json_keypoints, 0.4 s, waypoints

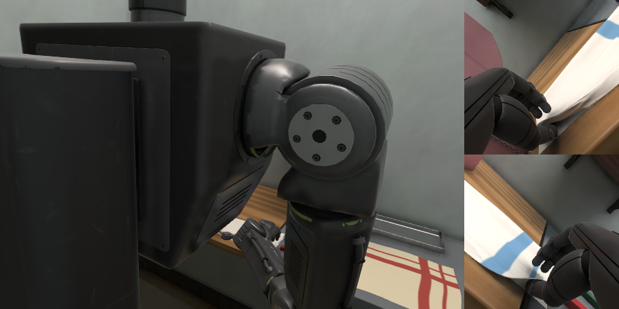R 512 16 20, 44 5 -90, 89 9 45, 19, tips 13 25 104, 18 56 106, 3 57 106, -11 57 103, -25 58 93. L 510 198 19, 45 6 -89, -89 12 -44, 17, tips 12 -26 104, 18 -54 105, 3 -56 105, -11 -58 103, -25 -58 93. Base. Camera -227 -265 528, 84 46 -29, 50 -86 7
{"right": {"points": [458.3, 10.5, 126.9, 494.4, 14.5, 10.9, 528.7, 17.8, 28.1], "thumb": [12.8, 25.0, 103.6], "index": [18.3, 55.5, 105.8], "middle": [3.4, 56.8, 106.2], "ring": [-11.4, 57.3, 102.8], "little": [-24.8, 58.4, 92.9]}, "left": {"points": [456.4, 190.8, 125.7, 494.1, 200.6, 10.8, 526.7, 196.2, 27.0], "thumb": [12.3, -25.8, 104.0], "index": [17.8, -53.9, 105.1], "middle": [3.2, -56.2, 105.3], "ring": [-11.4, -58.3, 103.5], "little": [-24.8, -58.3, 92.5]}, "base": [0.0, 0.0, 0.000]}

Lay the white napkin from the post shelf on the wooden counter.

{"right": {"points": [449.2, 10.7, 135.0, 475.7, 13.7, 14.9, 524.6, 19.0, 38.1], "thumb": [12.2, 15.4, 104.4], "index": [17.2, 62.5, 104.7], "middle": [3.3, 62.2, 104.9], "ring": [-10.3, 61.9, 102.0], "little": [-24.2, 62.8, 92.2]}, "left": {"points": [448.4, 189.8, 134.5, 475.8, 201.0, 15.1, 524.3, 194.5, 37.8], "thumb": [12.7, -14.8, 104.2], "index": [17.3, -62.5, 105.1], "middle": [3.2, -61.7, 105.1], "ring": [-10.8, -62.6, 102.8], "little": [-23.9, -63.4, 91.6]}, "base": [0.1, 0.1, 0.000]}
